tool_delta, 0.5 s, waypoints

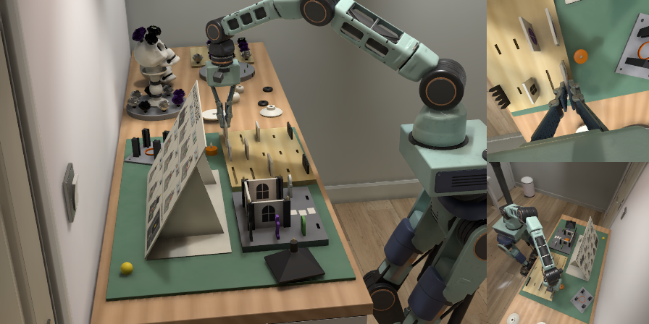R -87 827 2011, -1 100 1, -99 -1 -14, 4. Base. Camera 918, -2 43 90, 100 4 0

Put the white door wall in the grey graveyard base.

R553474432500500500496 B500500500
